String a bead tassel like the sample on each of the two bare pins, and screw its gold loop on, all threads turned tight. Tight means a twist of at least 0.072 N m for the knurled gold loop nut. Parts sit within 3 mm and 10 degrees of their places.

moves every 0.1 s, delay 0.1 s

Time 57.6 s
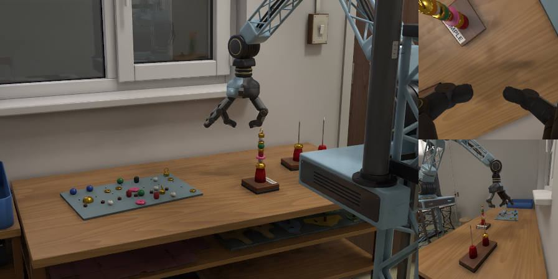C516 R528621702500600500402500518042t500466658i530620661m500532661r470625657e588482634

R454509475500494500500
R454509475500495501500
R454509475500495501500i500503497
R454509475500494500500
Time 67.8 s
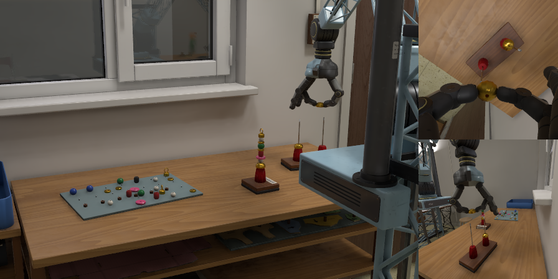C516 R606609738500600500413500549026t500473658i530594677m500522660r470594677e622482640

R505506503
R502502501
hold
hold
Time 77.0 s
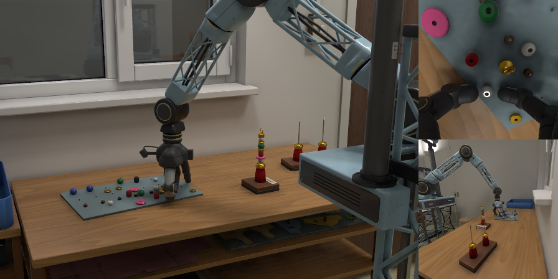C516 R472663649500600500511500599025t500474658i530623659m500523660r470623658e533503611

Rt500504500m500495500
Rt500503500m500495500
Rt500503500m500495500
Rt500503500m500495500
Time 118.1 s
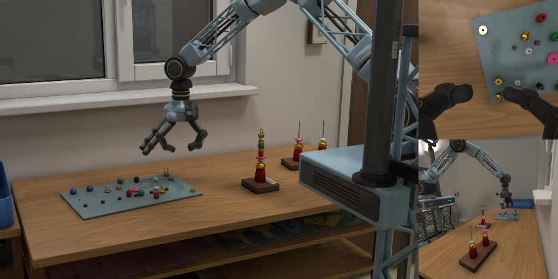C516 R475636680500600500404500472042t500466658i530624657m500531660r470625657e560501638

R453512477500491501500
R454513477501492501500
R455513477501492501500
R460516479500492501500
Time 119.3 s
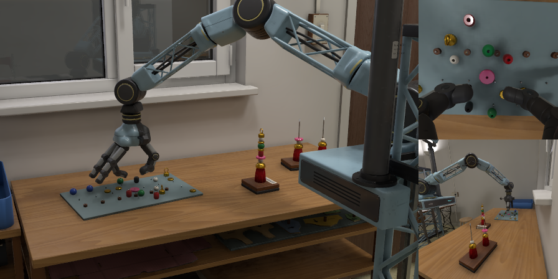C516 R439651662500600500413500450042t500466658i530624657m500531660r470625657e534523633

R500517500
R500524500
R500525500
R501521500
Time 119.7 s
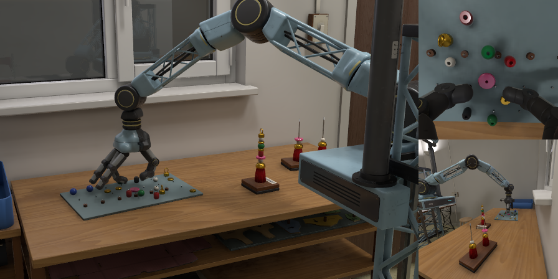C516 R439657662500600500413500450042t500466658i530624657m500531660r470625657e533527634

R501514501501500500500
R501507501
hold
hold
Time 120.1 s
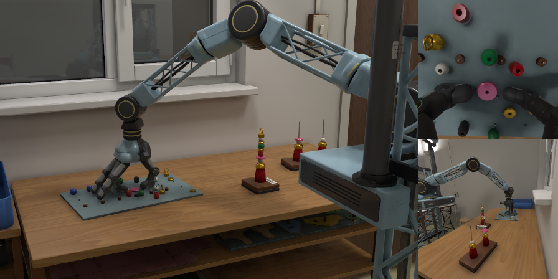C516 R439664662500600500413500450042t500466658i530624657m500531660r470625657e531531634

Rt500503500m500498500
Rt500506500m500495500
hold
Rt500505500m500495500
Rm500495500
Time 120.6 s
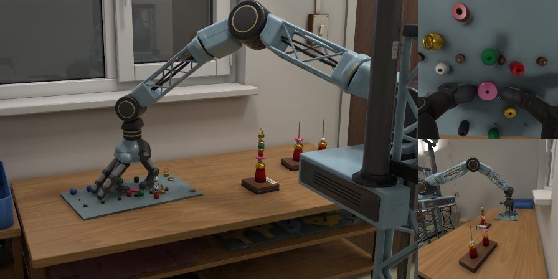C516 R439664663500600500413500450033t500471658i530624657m500527660r470625657e531531634

Rt500503500m500495500
Rt500503500m500495500
Rt500503500m500495500
Rt500501500m500495500
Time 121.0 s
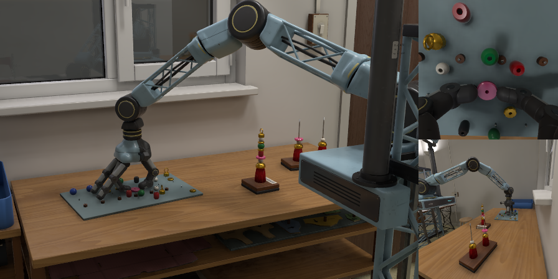C516 R439664663500600500413500450026t500473658i530624657m500522660r470625657e531531634

Rt500501499i500499501m500498499r500499501
Rt500502498i500493506m500496497r500493506
hold
Rt500504499i500492506m500495498r500492506
Ri500492506r500492506
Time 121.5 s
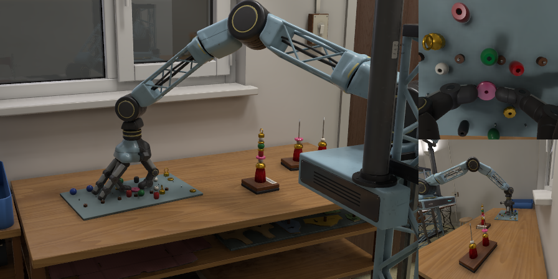C516 R439664662500600500413500450024t500473657i530619661m500520659r470620661e531531634

Ri500492506r500492506
Ri500492506r500492505
Ri500492505r500492505
R501501501t500504499i500492505r500492505
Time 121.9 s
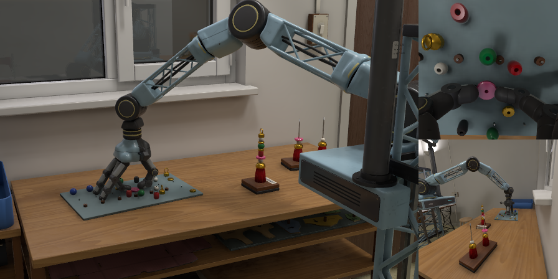C516 R439663662499600500413499450022t500474658i530615665m500519659r470614665e531531634

R502497501i500492505m500495499r500492505
R502490501i500492505r500492505
R502481501i500492505r500493505e505491500
R503474501500501499500i500492504r500494504e508486500
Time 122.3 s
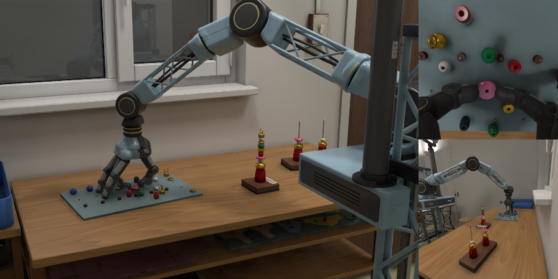C516 R439660663499600500413499450022t500475658i530606670m500520660r470606670e532529634

R511472505500503499500r500494503
R520473509500505500500
R532477515500507500500
R542480520500508500500
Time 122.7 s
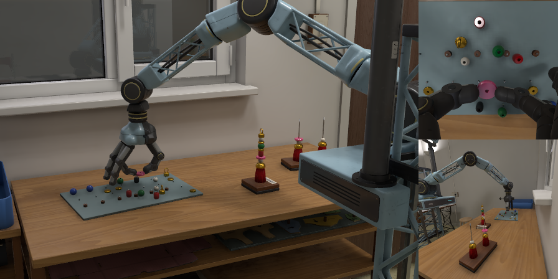C516 R446649665500600501411500455022t500475658i530600673m500520660r470600674e538520634

R545484521499508500500
R546486521499508499500
R547488522500508499500
R547488522500508499500
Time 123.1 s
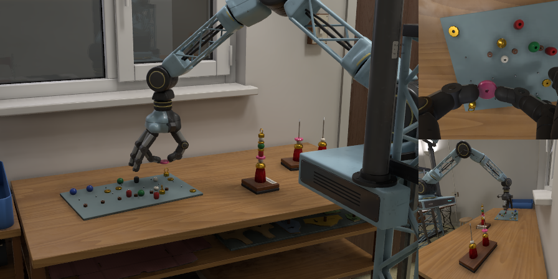C516 R466642674500600500406500466022t500475658i530600673m500520660r470599674e551508637

R547488522499508500500
R547488522499508500500
R547488522500508499500
R546488522500508499500
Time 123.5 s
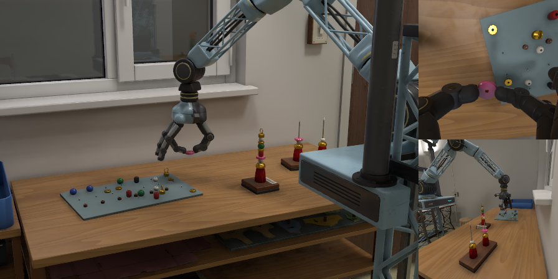C516 R487637684499600500402499478022t500475658i530600673m500520660r470599674e565498639

R546488522500509499500
R547488523500509499500
R547488522500508500500
R547488522500508500500
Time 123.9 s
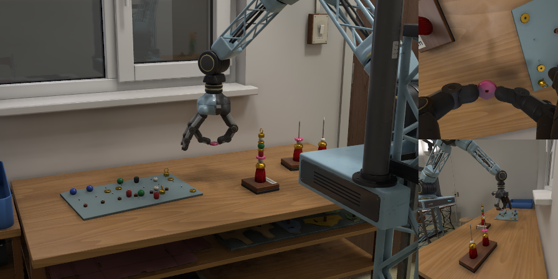C516 R507632693500600501400500491022t500475658i530600673m500520660r470599674e577491639

R547488521499508500500
R546488521499508499500
R547489522500508499500
R546488522500508500500
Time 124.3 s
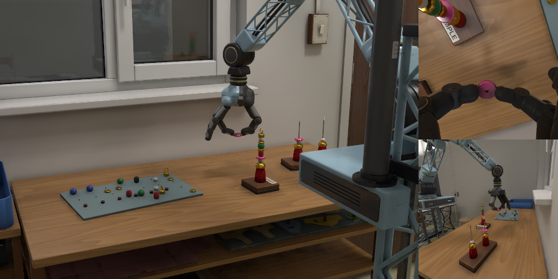C516 R528626703500600500400500504022t500475658i530600673m500520660r470599674e589485638

R547488522500508500500e527494501
R547488522500508499500
R547488522500508499500
R547488522500508499500
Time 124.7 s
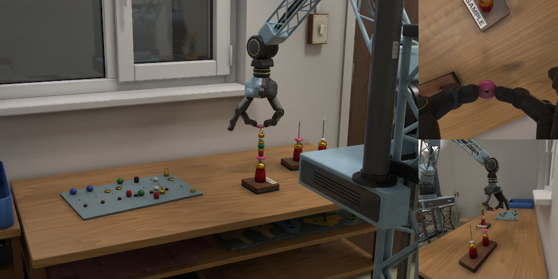C516 R549621712500600500401500516022t500475658i530600673m500520660r470599674e601482638

R547489522500508500500
R546488522500508500500
R546488522500509500500
R547488522500509500500
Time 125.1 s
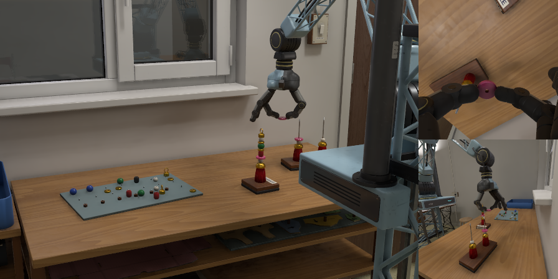C516 R569616722500600500404500528022t500475658i530600673m500520660r470599674e610480637

R547489521500508499500
R547488521500508499500
R546489522500508500500
R546490522500508500500
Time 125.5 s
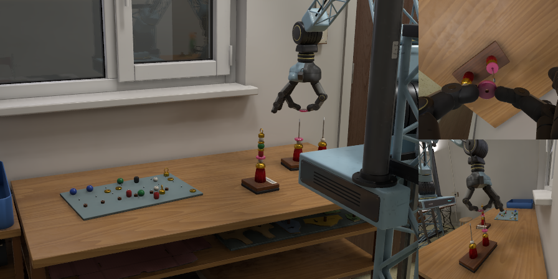C516 R590611731500600500409500540022t500475658i530600673m500520660r470599674e618480638

R541494519500507500500
R534498515500506499500
R523503511500504499500
R513507506500503500500
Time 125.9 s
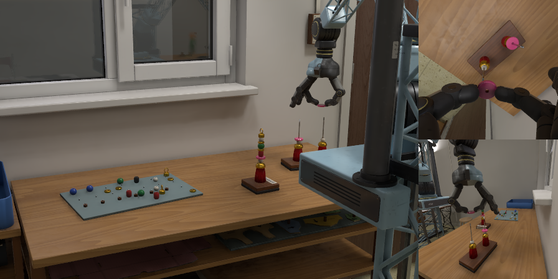C516 R607609739500600500413500549022t500475658i530600673m500520660r470599674e625482640

R505505502
Rt500503499m500494497
hold
hold
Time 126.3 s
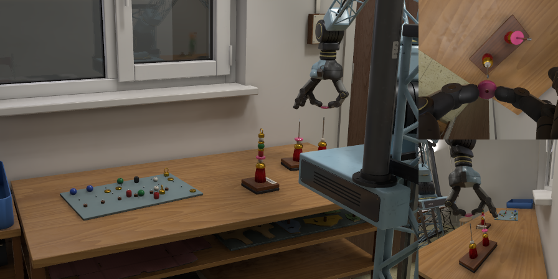C516 R609610739500600500414500551022t500475658i530600673m500519660r470599674e626484641

R500506500
R499513500
R498516499
R498515498
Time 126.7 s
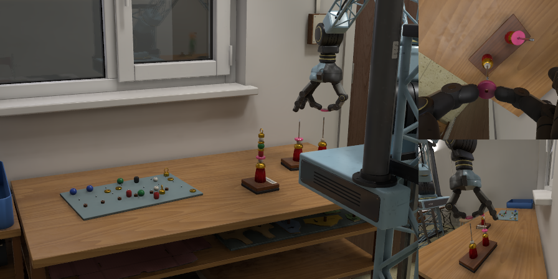C516 R609614740500600500414500551022t500474658i530600673m500519660r470599674e626485642

R499511498
R500508500
R501506501
R501505501
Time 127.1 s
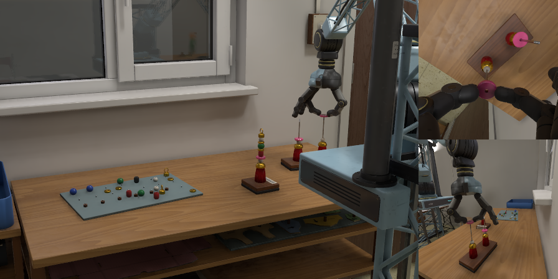C516 R608619739500600500414500551022t500474658i530600673m500519660r470599674e626486644

R501504500
R500504500
R500503500
hold
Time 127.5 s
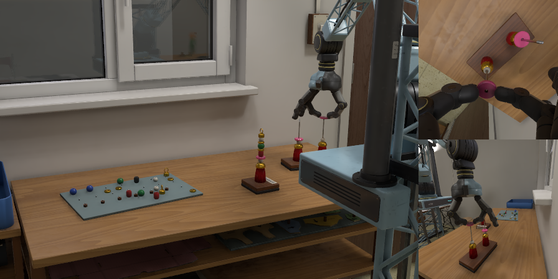C516 R608620739500600500414500551022t500474658i530600673m500519660r470599674e626487645

hold
R500506500
R500514500
R500522500
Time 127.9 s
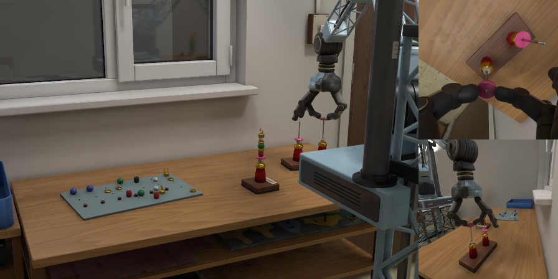C516 R608622739500600500414500551022t500474658i530600673m500519660r470599674e626488646

R501527500
R500528500
R500526500t500502499m500496498
R500520500t500501499m500499499
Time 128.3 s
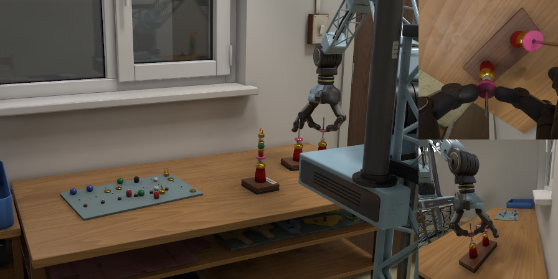C516 R609634739500600500414500551022t500474658i530600673m500519660r470599674e626493650

R500514500t500499500m500501500
R500507500
Rt500498500m500501500
Rt500498500i500503498m500503500r500503498
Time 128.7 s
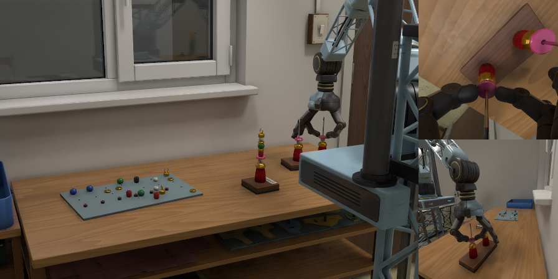C516 R609639739500600500414500551023t500474658i530600673m500520660r470599674e625496653

Rt500496500i500507496m500506500r500507496
Rt500498500i500513492r500515491
Rt500499500i500513492r500517490
R500498500i500512492r500515490
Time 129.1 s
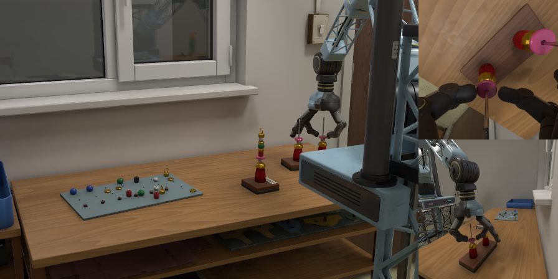C516 R609639739500600500414500551031t500471658i530609668m500525660r470610668e625496653

R500491500i500509494r500510492
R500481500t500501500i500508494r500506495
R500468500i500507495
R500459500t500502500i500505496m500499500r500502498
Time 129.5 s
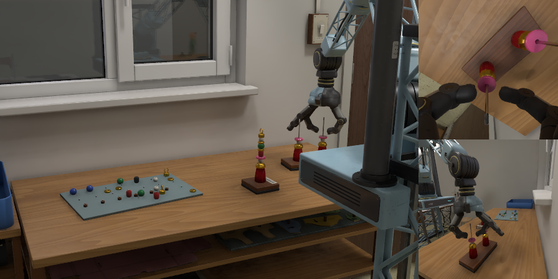C516 R609633739500600500414500551031t500471658i530621660m500526660r470624658e626494651

R500457500t500502499i500501499m500497499r500499500
R498461499500499500500t500501500i500500499m500499500r500500499
R492470495500497500500t500501499i500501499m500498499r500502498
R484477490499495500500t500501500i500503497m500500501r500505496
